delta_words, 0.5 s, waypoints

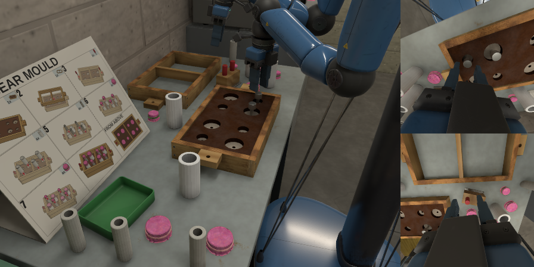R 58 380 1160, -15 99 4, 24 0 97, 44. L 182 452 953, 0 100 0, -76 1 -64, 36. Base. Camera 555, 0 55 83, 100 0 0

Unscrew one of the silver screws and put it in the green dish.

L right 2 down 39 near 2 tipaway 0 B500500500
